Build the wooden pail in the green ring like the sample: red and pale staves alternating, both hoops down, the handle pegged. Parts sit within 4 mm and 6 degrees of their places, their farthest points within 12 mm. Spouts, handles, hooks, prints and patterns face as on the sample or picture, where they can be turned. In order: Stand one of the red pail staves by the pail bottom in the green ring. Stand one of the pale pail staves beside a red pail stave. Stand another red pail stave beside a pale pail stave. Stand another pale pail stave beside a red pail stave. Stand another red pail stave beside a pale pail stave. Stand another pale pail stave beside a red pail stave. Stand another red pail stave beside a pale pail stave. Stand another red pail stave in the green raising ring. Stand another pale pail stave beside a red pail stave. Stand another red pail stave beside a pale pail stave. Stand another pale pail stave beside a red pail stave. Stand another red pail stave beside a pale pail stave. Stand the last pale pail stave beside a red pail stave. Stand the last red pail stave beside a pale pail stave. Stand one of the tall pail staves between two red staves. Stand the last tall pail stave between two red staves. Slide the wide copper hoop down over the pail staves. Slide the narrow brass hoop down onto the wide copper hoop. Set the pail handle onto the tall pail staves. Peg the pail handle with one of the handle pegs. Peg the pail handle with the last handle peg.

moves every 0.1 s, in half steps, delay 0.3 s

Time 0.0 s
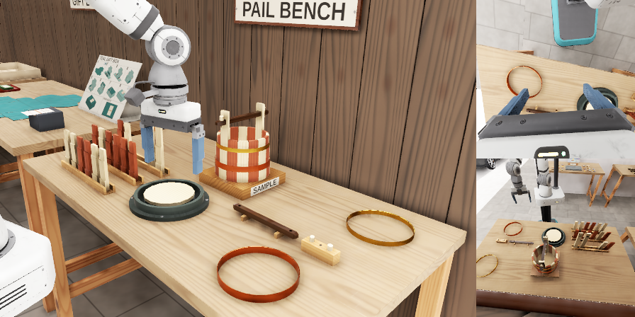C521 R469577447499600500413499550110e400464417

hold
B501500504
B505500513
B510500527
B515500544
R499500503 B520501561
B524502576
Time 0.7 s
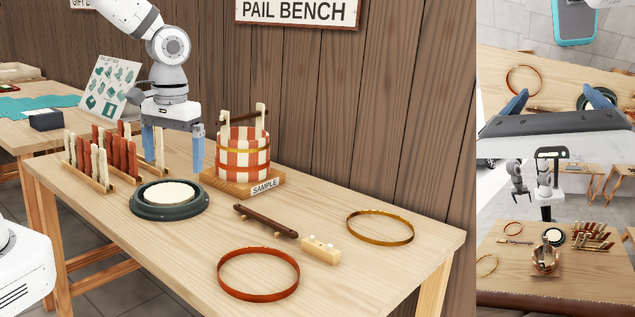C521 R469577449499600501413499549110e401464418

R498500504 B527502589
B529502598
B531504607
B532505612
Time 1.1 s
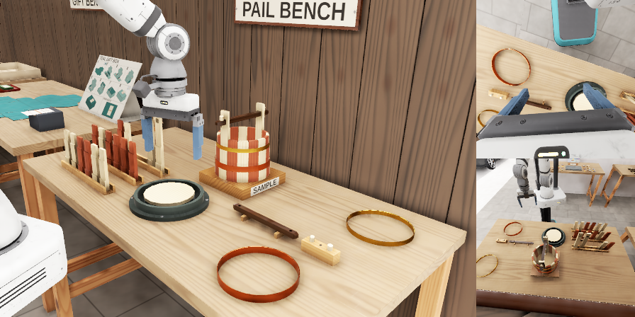C521 R466577468499600500408499538110e401464427

R498500504 B530504610
B530507604
B529510591
B524508577
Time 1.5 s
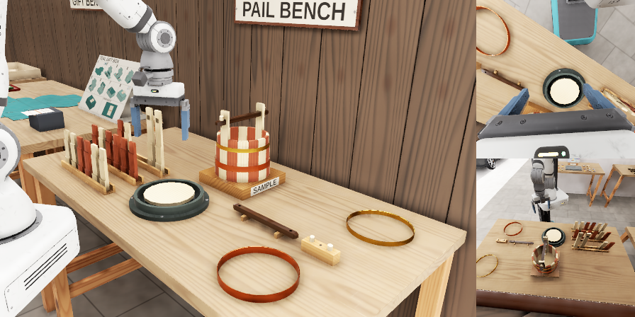C521 R453577498499600500401499516110e400464443

B519508563
R506500494 B516512538
B510512522
R505500497 B505512512
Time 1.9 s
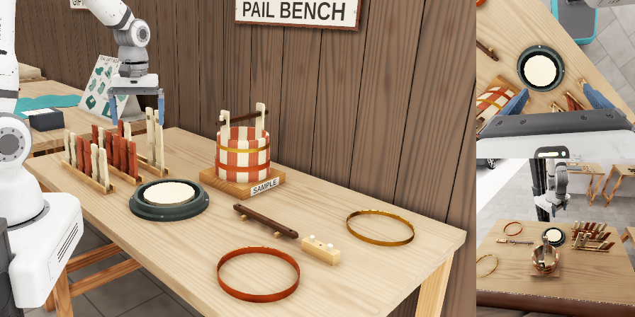C521 R434577524499600500400499491110e395464459

R507498496
hold
hold
hold
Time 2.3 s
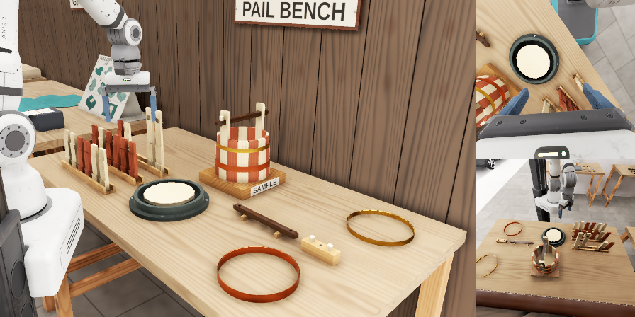C521 R428577531499600500401499485110e392464465

R498506508500518500460 B500500500
R495512518500540500460
R492520532500566500460
R488526539500586500460
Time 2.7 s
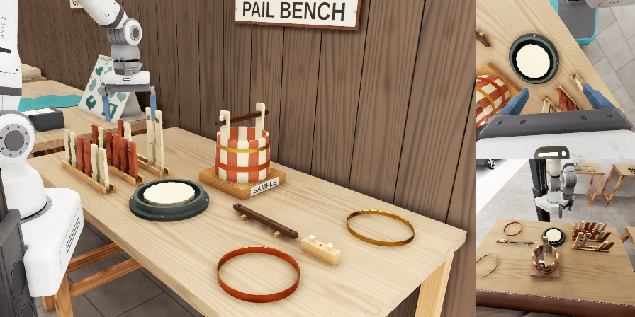C521 R428577532499600500401499486110e392464465

R487530545500598500460
R486532548500604500460
R488532547502606499460
R488530547502606499466
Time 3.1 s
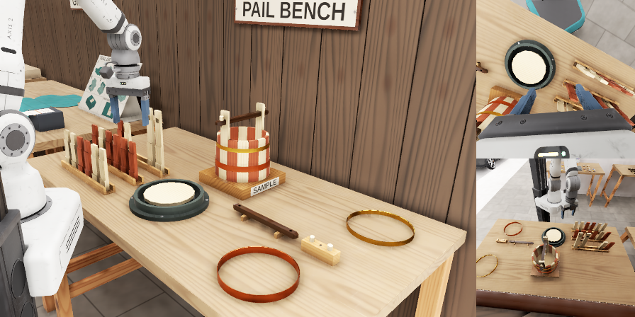C521 R426581537499600500404500528081e394465471

R488530547503606501500
R486532548501606502500
R488532547500606500500
R488532547500604500500
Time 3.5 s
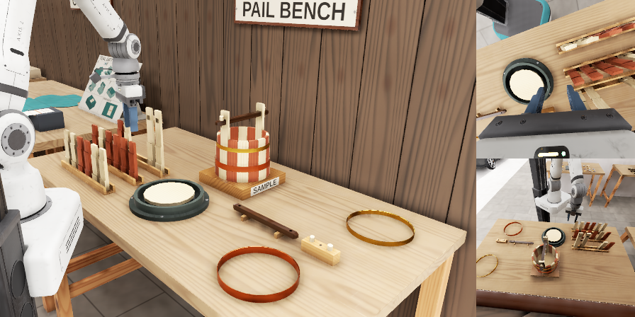C521 R423588548500600500458500591040e397469481

R487530545502602499500
R488528542502596499500
R491522533503576501500
R496516522503552501500
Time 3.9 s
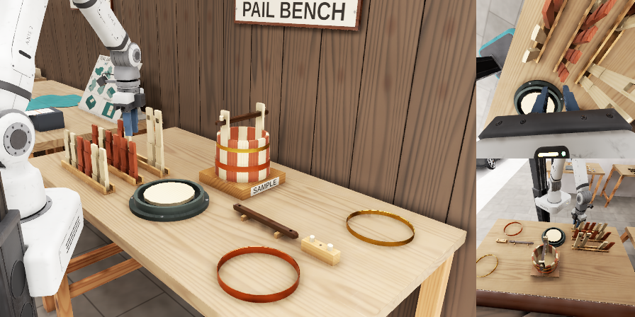C521 R421595558500600499531501595029e399473492

R498506511502526499500
R499500503500510500500
hold
hold
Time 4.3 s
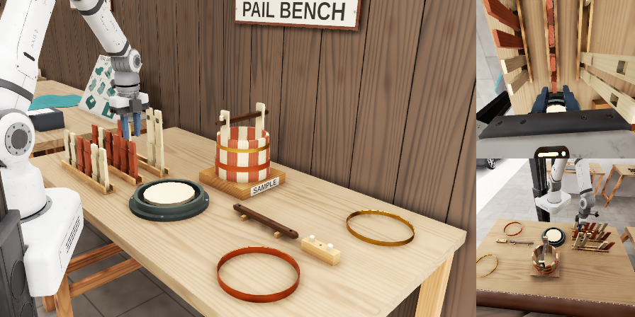C521 R419599564500600500572500570029e399477498

R499500498
hold
hold
R499500498
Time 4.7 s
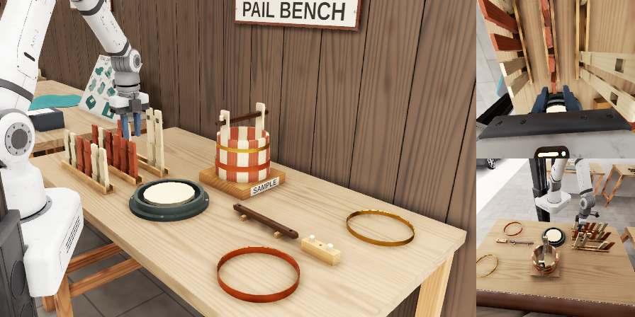C521 R419599564500600500573500568029e399477499

hold
hold
hold
R499512496
R500526493500498500500
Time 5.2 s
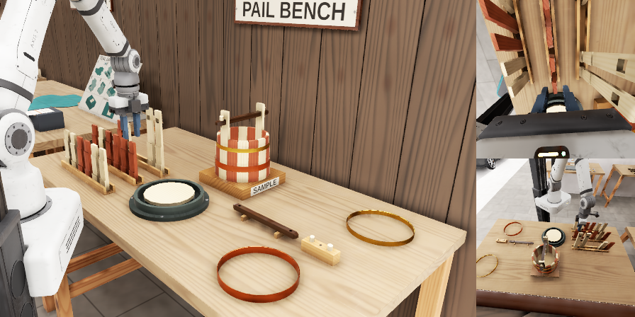C521 R419600564500600500573500568029e399477499

R500538493
R501542497
R502540499
R500532500500500500471
R500518500
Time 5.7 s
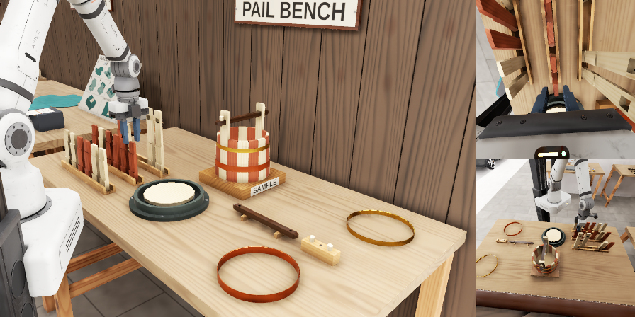C521 R419604563500600500573500569029e400479501

hold
R500500500
hold
hold
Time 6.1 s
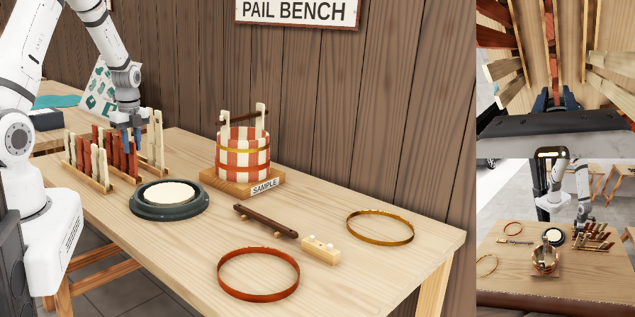C521 R419611563500600500573500569026e401482505

R500496500
R500480500
R500458500
R501432497
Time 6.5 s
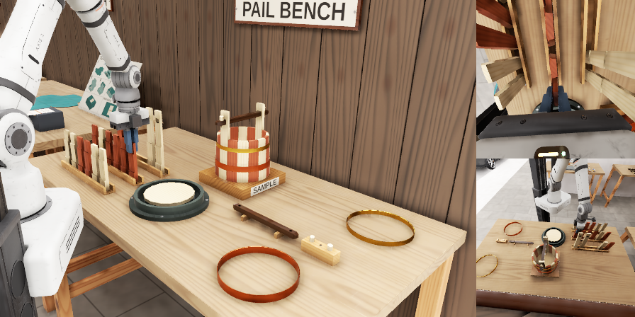C521 R419611563500600500573500569009e401482505

R506418494500496500500
R518426483500480500500
R535448469500462500500
R558478451497440499500
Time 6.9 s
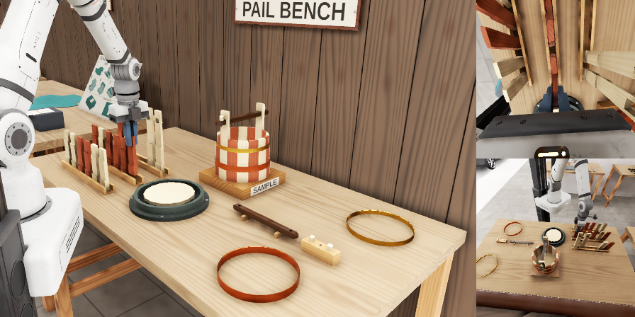C521 R419603563500600500573500569009e400478500

R574500435497422499500
R583514427499410498500
R587516422500406500500
R589516421499404498500
